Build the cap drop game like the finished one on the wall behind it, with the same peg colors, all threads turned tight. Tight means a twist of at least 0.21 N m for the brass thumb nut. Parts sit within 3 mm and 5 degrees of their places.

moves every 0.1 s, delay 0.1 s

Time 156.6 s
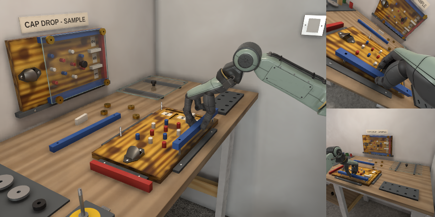C523 R526597451498600498416499555015t519539649i531572650m508573649r486551567e631566410

hold
hold
R500505500
R500511499
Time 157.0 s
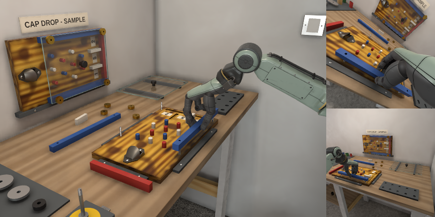C523 R526597451497600499416498555015t519538649i531572650m508573649r486551567e632566410

R500513499
R500512500
R500510500
R500507500
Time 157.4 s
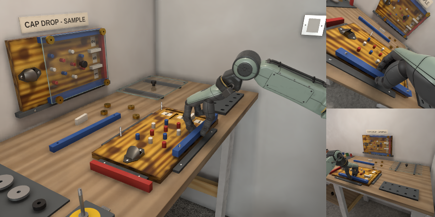C523 R526603450498600499416499555015t519538649i531572650m508573649r486551567e633566409

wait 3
Rt502508498i499495498m500497499
R500500500t500501500i500500501m500499500
Rt500499500i500501500m500501500
hold
R500500500t500499499i500501499m500501499
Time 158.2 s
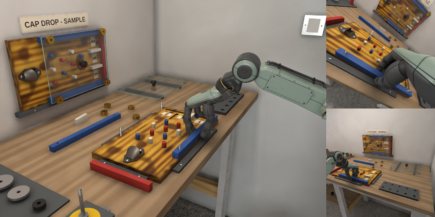C523 R526604450498600499416498555018t519537649i531573651m508574650r486551567e634566409

Rt500499500i500501500m500501500
Rt500495500i500505500m500505500r500500501
R500494500t500497500i500504500m500503500
R500484500i500505500m500503500r500498505
R497476497500498500500r500499506
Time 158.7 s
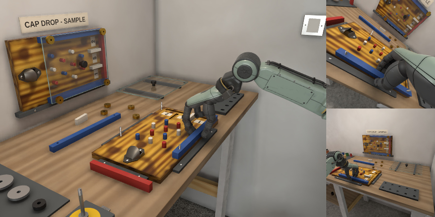C523 R526603450498600499416498555026t519533649i531577650m508578649r486551568e633566409

R491474492500494499500t501500500r500499506
R485477488500489499500i500500499r500499506
R481484485500485500500r500498505
R479490482500482500500r500499504
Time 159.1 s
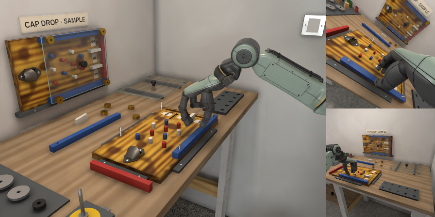C523 R522593447498600499412499547028t519533649i531580650m508579650r486550575e628566411

R479495481500482500500
R478497481500482500500
R478499481499482500500
R477500481499482500500
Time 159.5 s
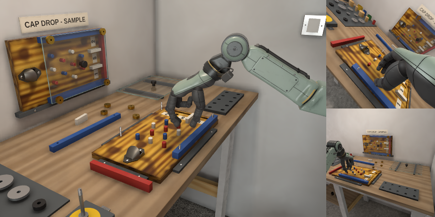C523 R513590439499600500402499521027t520533649i531580649m508579650r486548579e620567414

R477500481500481500500
R478500481500481500500
R478500481499482500500
R478500481499482500500
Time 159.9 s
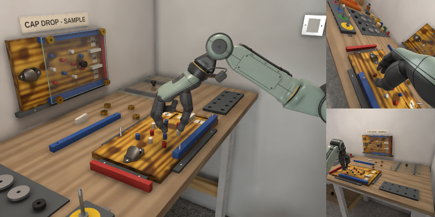C523 R503590431500600499400500493027t520533649i531580649m508579650r486549579e609566417

R478499481500482500500
R477499481500482501500
R477500481500482501500
R478500481500482500500
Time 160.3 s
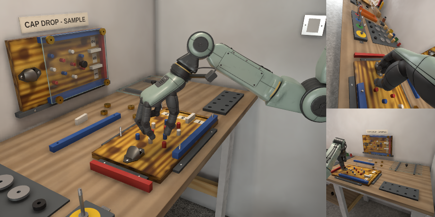C523 R493590422500600499406500466027t520533649i531580649m508579650r486549579e598563419

R478500481500482500500
R478499481499482500500
R478499481499482500500
R478500481500482501500
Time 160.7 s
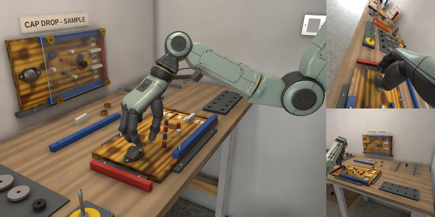C523 R483590413501600500419500441027t520533649i531580649m508579650r486549579e584559420

R478501480500482501500
R479502481500483500500
R480505483500484500500
R484510486500487501500
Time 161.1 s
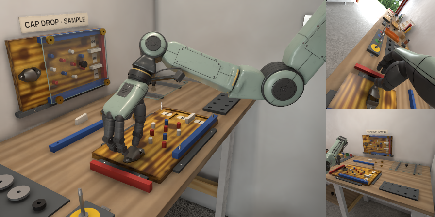C523 R473591405501600500439500421027t520533649i531580649m508579650r486549579e571553421

R490515491500492501500
R495515495
R498508498
hold
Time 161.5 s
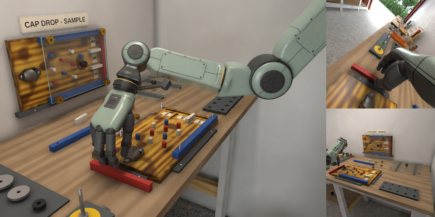C523 R468596400500600500450501413027t520533649i531580649m508579650r486549579e564548420

hold
hold
R498508495
R495515490
